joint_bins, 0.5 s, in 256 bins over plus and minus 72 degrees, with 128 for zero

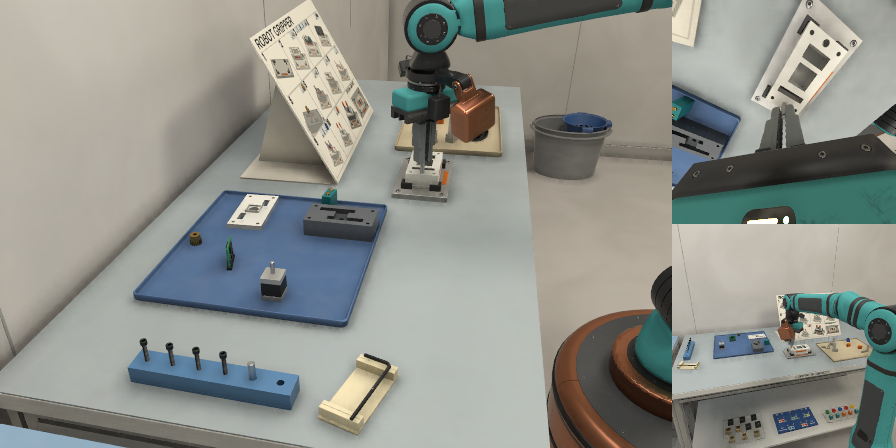R joints -23 -4 105 0 79 -125, 570 220 73, 0 0 -100, -53 -85 0, 6. Camera 254 1189 495, 39 -78 -48, -90 -44 -2

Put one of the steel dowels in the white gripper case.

128 128 130 128 126 128 1
